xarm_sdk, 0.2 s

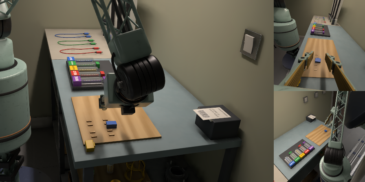R -277 -539 981, 77 19 -61, 24 -97 0, 56. Base. Camera -1166 -583 1438, 91 -2 -41, 1 -100 9
arm.set_servo_cartesian([-277.0, -538.8, 980.9, 179.9, -52.5, 14.1])
arm.set_gripper_position(270)
base.move(0.0, 0.0, 0.0)

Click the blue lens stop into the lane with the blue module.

arm.set_servo_cartesian([-272.4, -536.7, 972.9, 179.9, -52.5, 14.1])
base.move(0.1, 0.0, 0.0)
